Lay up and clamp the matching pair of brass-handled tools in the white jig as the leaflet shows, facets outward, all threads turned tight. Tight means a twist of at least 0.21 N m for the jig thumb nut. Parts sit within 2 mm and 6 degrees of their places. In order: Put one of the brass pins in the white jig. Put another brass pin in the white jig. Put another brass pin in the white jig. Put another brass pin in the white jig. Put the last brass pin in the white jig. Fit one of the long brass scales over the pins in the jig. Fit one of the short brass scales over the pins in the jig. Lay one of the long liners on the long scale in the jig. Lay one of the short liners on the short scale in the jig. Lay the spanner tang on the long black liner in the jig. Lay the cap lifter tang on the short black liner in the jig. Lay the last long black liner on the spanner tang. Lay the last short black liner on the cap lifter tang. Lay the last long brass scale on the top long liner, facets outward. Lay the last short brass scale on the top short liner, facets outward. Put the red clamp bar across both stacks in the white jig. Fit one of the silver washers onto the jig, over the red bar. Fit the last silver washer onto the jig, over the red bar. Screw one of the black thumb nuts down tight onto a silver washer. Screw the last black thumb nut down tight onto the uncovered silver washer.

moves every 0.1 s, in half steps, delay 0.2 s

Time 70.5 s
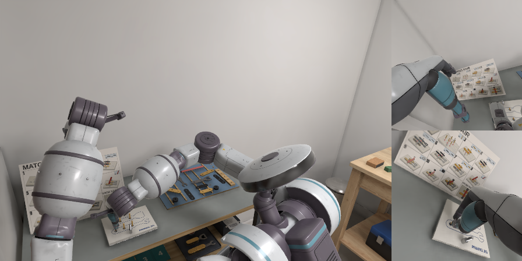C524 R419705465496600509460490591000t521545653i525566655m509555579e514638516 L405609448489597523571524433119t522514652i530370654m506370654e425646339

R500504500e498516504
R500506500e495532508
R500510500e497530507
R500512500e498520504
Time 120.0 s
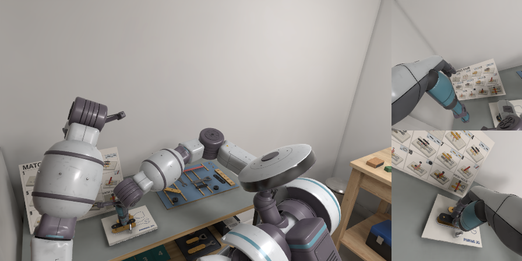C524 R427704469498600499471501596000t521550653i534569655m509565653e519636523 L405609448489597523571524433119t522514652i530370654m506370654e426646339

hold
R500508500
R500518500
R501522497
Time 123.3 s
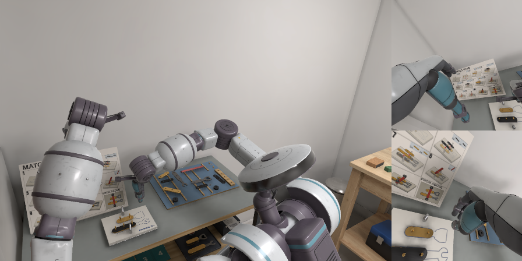C524 R440696505503600501478500598012t521542653i534574654m509574654e541631544 L405609448489597523571524433119t522514652i530370654m506370654e426646339

R536500601504506495500e557496537
R536498601504506495500e555498534
R537502599502506496500e555506534
R536500601502506496500e557506533
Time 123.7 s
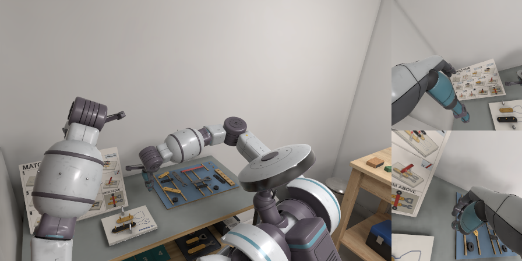C524 R448697527507600502483499598012t521542653i534574654m509574654e554632552 L405609448489597523571524433119t522514652i530370654m506370654e426646339

R536500601502506496500e553502528
R535506599502506496500e552504526
R535516596504506495500e549512525
R530534580e536522522
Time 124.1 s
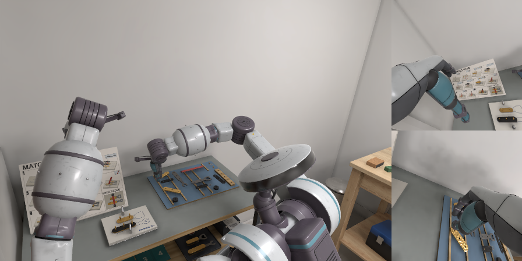C524 R456697548509600503487498599012t521542653i534574654m509574654e565633559 L405609448489597523571524433119t522514652i530370654m506370654e425646339

R520552554e522524517
R510552527
R504538510
R501518502
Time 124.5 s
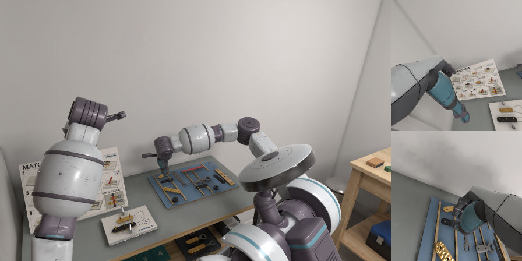C524 R462705563511599504489498599012t521542653i534574654m509574654e570637562 L405609448489597523571524433119t522514652i530370654m506370654e426646339

R499506498
hold
hold
hold
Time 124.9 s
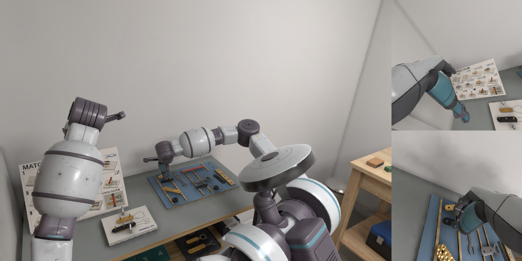C524 R462708563511599504489497599012t521542653i534574654m509574654e570639563 L405609448489597523571524433119t522514652i530370654m506370654e426646339

R500512500
R502520499500498500500
R502524499
R500520500
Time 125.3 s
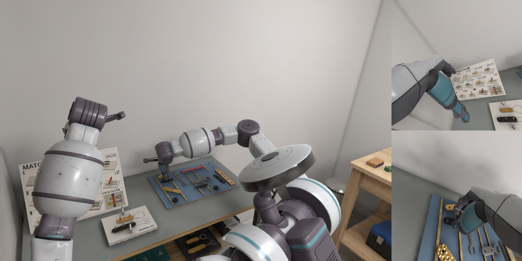C524 R462710563511599504488497599012t521542653i534574654m509574654e570640563 L405609448489597523571524433119t522514652i530370654m506370654e426646339

R500512500
hold
Rm500501501
Rm500501501
Rt500501500m500500501
